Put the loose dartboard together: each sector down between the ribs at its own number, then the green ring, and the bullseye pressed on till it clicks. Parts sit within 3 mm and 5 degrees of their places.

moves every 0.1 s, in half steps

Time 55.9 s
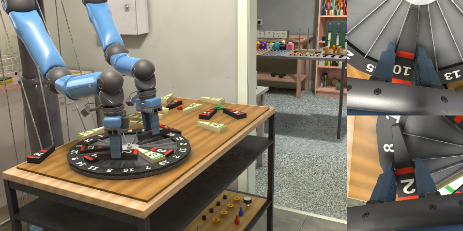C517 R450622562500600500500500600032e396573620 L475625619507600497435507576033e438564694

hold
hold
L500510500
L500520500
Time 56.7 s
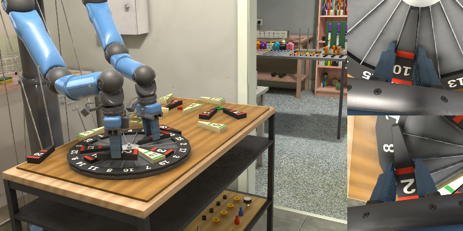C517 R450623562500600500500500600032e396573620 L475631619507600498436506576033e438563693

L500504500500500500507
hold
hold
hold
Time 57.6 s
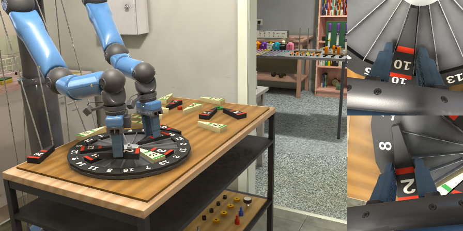C517 R451623564500600500500500600032e397573622 L475627619507600497435507576040e438564694

R528498541500498500500 L531488532499478502500
R535498547500496500500 L548498551499472502500
R537500550 L560500562499468502500
R538500553500498500500 L567500568499468502500
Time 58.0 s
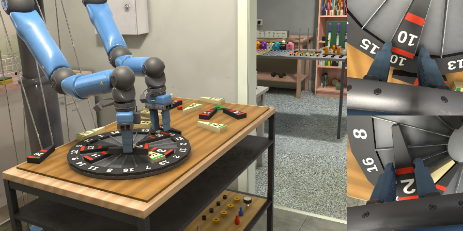C517 R458623574500600500498500600032e399575626 L485625629507600498421506561043e442569700

R538498553 L569500571499468502500
R537500550501498498500 L571500572499468502500
R535500549501496498500 L571500572499468502500
R535500551 L571498572499470502500
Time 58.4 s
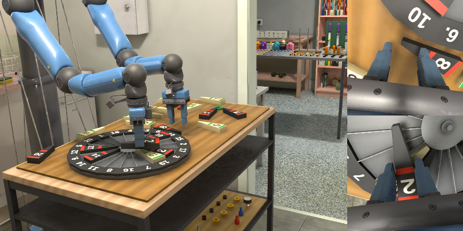C517 R467623586500600500496500600032e402575632 L501625645505600498408505539043e448572709

R536500552500498500500 L569498571499470502500
R537498550500498500500 L568500573501468503500
R537498550500498500500 L571500572501468503500
R535500547500498500500 L571500572499468502500
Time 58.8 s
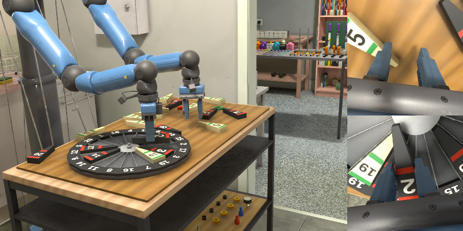C517 R475623597500600500494500600032e406575636 L516625661503600499401503516043e456572716

R528502541501496498500 L571500572499468502500
R522508531 L571498572500470500500
R516514522500498500500 L569498571500470500500
R508510511 L569500571502468501500
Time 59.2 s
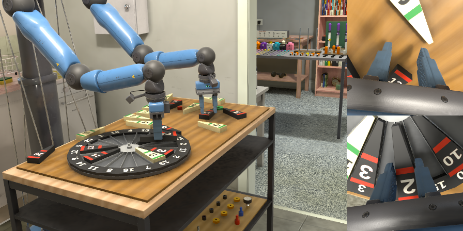C517 R480625604500600500492500600032e409574639 L532626678502600499400502492043e464569722

L572498570502468501500
L569498571499468502500
L567498570499468502500
L563504566500470500500
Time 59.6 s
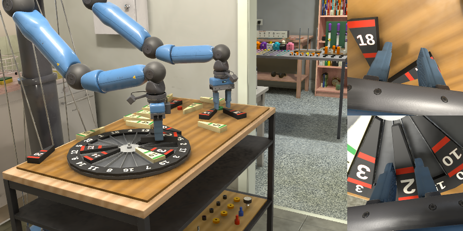C517 R481625605500600500492500600032e409574640 L548626693501600500405500468043e475561728

L558510559500470500500
L544516545499472497500
L529518531499476493500
L512514515498488495500
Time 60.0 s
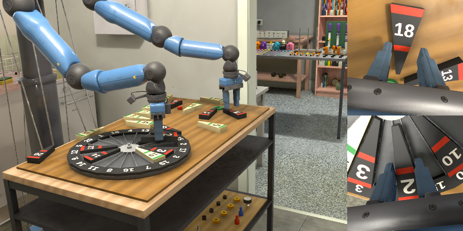C517 R481625605500600500492500600032e409574640 L558629704503600499414502448043e484551731

L503504504499496497500
hold
hold
R498512499 L501504498498502495500
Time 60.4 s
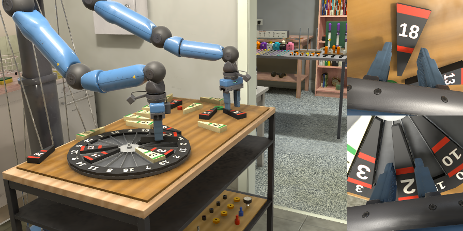C517 R481625605500600500492500600032e409574640 L559630704504600499416503447043e483552732

R498524499 L501510498497502492500
R497526501 L500518500498500495500
R497520501 L500520500
R500514500 L500518500
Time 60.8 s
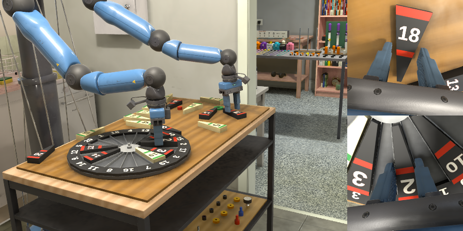C517 R480630604500600500492500600032e409574640 L559633704508600498415505447043e481555732

R500510500 L499512502
L499506502
hold
hold
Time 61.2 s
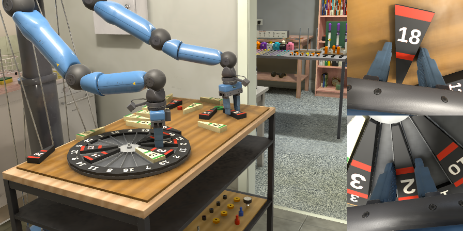C517 R480632604500600500492500600032e409574640 L559635704508600498415505447043e482554732

R500500500500500500510 L500498500500500500485
R500500500500500500507
hold
hold
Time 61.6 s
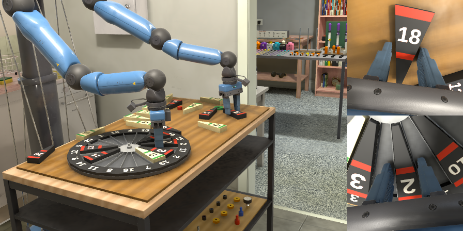C517 R480632604500600500492500600042e409574640 L559635704508600498415505447042e482554732

hold
hold
R499494502 L500494500
R499474502 L500470500500500500493
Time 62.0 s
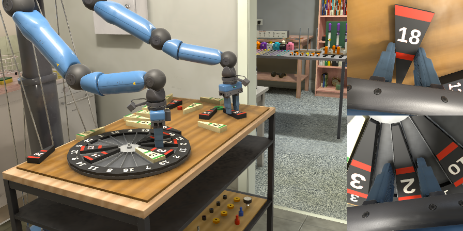C517 R480631604500600500492500600039e409574640 L559635704508600498415505447032e482554732

R498458504500502500503 L497444501500502500500
R492470521500508500500 L493436505500514500504
R487490543500512500500 L489440508502526501500
R482498567500516500500 L486462513504532502500
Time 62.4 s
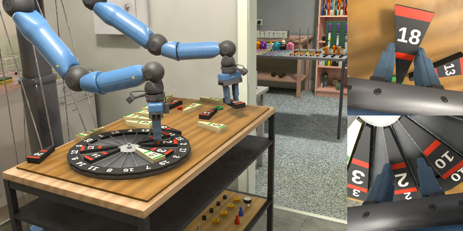C517 R479626609500600500497500600039e407577642 L558622705508600497410506456032e478561734

R477498580500518500500 L483488516504534502500
R474500590500518500500 L482500518504534502500
R473502596500520500500 L482502518504536502500
R472502598502520501500 L482500518502536501500
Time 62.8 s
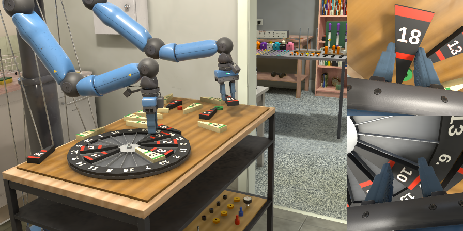C517 R474626629501600499512501599042e399585653 L554621709506600498402505482032e475565736

R473500596502518501500 L479500519502534501500
R473498596502518501500 L479500519504534502500
R473500596502518501500 L482502518503536504500
R476500596500518500500 L482502518503536504500
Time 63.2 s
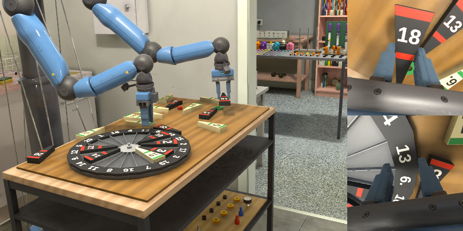C517 R468626651500600500526500597042e392590661 L550621713504600499401504509032e472570738

R480500597500518500500 L480500517502534501500
R486500598502518501500 L480498517502534501500
R492500599502518501500 L479500519503536504500
R492500599500518500500 L481500520501536503500
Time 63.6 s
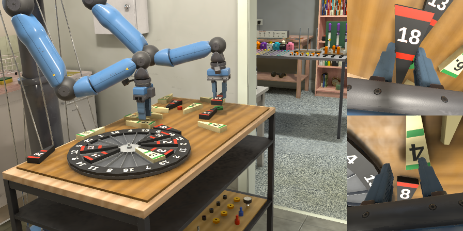C517 R465626672500600500539500592042e389591669 L546621717502600500407502536032e469573740

R486500598501520498500 L482500518501534503500
R470504590503520499500 L483498516501534503500
R459512576502518501500 L484498514502534501500
R463518555502516501500 L487498512502532501500
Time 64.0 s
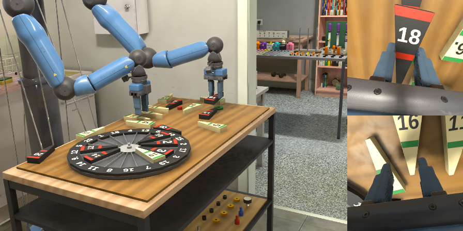C517 R459627692500600499552500585042e384592674 L542621720501600500420501560032e466576742

R474520538502514501500 L492498507501526503500
R486514518 L496500503499516502500
R497504505500502500500 L499500502500506500500
R500500500 L500500500
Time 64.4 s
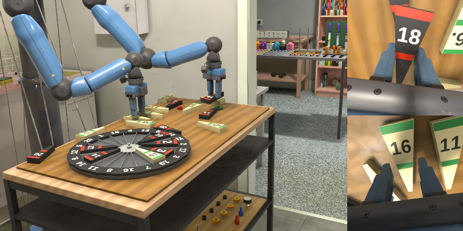C517 R455630698500600500558500581042e382593675 L541621721500600500428500570032e465577743

hold
hold
hold
R500516500
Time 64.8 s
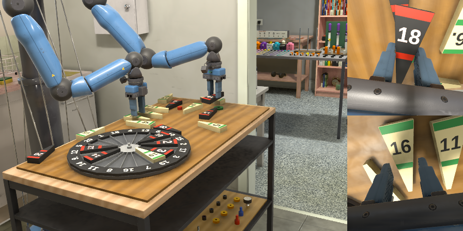C517 R455630697500600500558500581042e382593675 L541621721500600500428500570032e465577743

R500530500
R500526500
R498516499
hold
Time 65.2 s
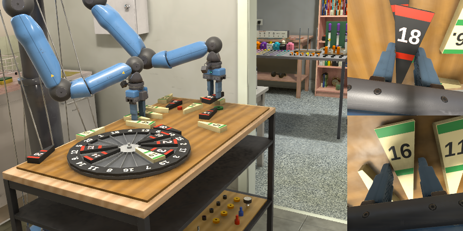C517 R455635697500600500558500581042e380594675 L541621721500600500428500570032e465577743

R500502500
R500500500500500500485
hold
hold
hold
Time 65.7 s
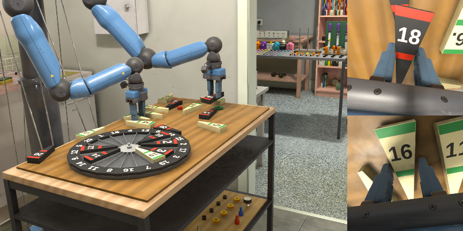C517 R455636697500600500558500581037e380594675 L541621721500600500428500570032e465577743

hold
hold
R500494500 L498498499
R500470500500500500493 L491500491500510500500
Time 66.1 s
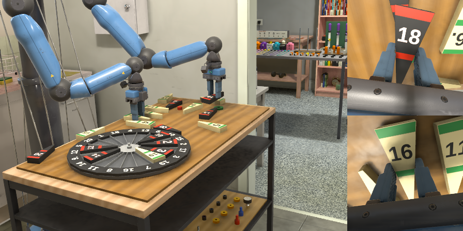C517 R455634697500600500558500581032e380594675 L541621721500600500429500570032e465577743

R501444498501498498504 L483500480500520500500
R507440486502486492500 L473498468500526500500
R515450471502474487500 L466498460500528500500
R523472455500466491500 L460500455500530500500
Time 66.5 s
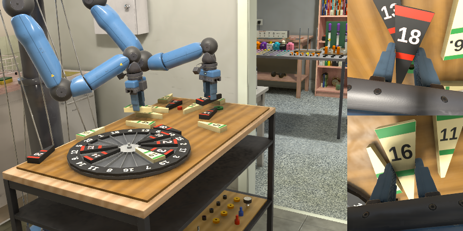C517 R458623693506600502546496589032e382593674 L534621714500600500445500583032e462579741

R530492441498462499500 L459498452500532500500
R533500431496462503500 L458498450500532500500
R531502426495464502500 L458500450500530500500
R526502423496464503500 L460500451499530502500
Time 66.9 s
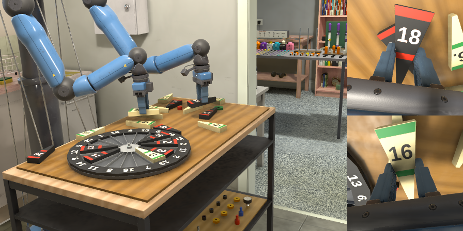C517 R464623677504600501519498598032e386592670 L525621702501600500467500594032e456582737

R525500421496462503500 L457500451499530502500
R521500419496462503500 L457498451500530500500
R518500417498462504500 L457500451500530500500
R513500417498462504500 L457500451500530500500
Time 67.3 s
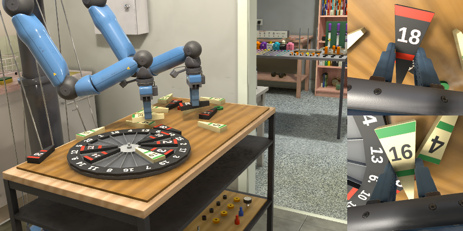C517 R469623659501600501490499599032e392590665 L516621692500600500490500599032e451584733

R509498417498464504500 L458500450500532500500
R500498417499464502500 L460500451499532502500
R490498419500462500500 L459498452499530502500
R482500421498462499500 L457498451500530500500
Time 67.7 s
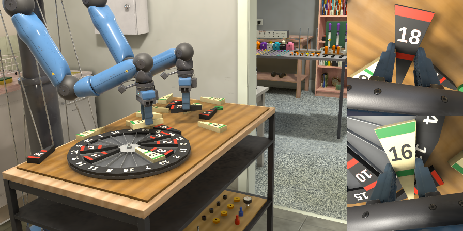C517 R468623641500600501462499592032e394588658 L507621681500600500514500599032e447584729

R478500424498462499500 L456498450500530500500
R477500426498462499500 L457498451500530500500
R476498427497462501500 L460498451500530500500
R475498431499462502500 L460500451500532500500
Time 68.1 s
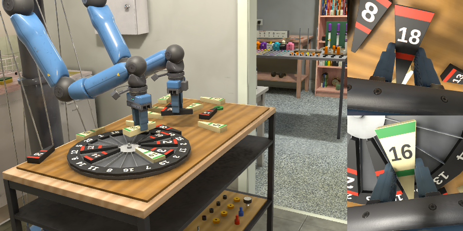C517 R463623624500600500437500577032e392588652 L497621669500600501537499593032e444584725

R473500435500462500500 L457500451499532502500
R471500438500464500500 L457500451499530502500
R470498440498464499500 L457498451500530500500
R481498436498462499500 L457498451498530499500
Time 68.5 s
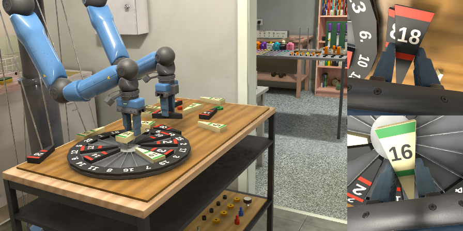C517 R457623610500600500417500556032e390588647 L488621658500600501558499581032e441583720

R492500431500462500500 L460500451498530499500
R499500428499462502500 L460500451500530500500
R501498427497462501500 L460500451500530500500
R501498427498462499500 L459500452499530502500
